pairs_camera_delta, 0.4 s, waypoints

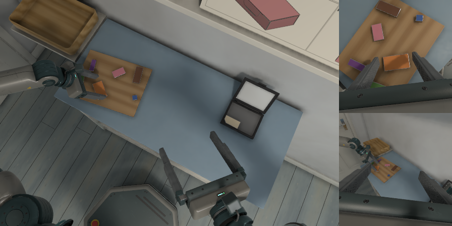R 49 81 635, -37 -67 64, 93 -27 25, 128. L -295 -109 1060, 41 8 91, 38 89 -25, 88. Base. Camera 1045, 0 -26 -97

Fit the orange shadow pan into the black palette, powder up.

R: position x=+0 y=+0 z=+0 rotation rx=+0.1 ry=+0.0 rz=+0.0 | L: position x=-1 y=+1 z=+5 rotation rx=+0.0 ry=-0.2 rz=-0.1 | base forward=+0 left=+0 turn_left=+0.0
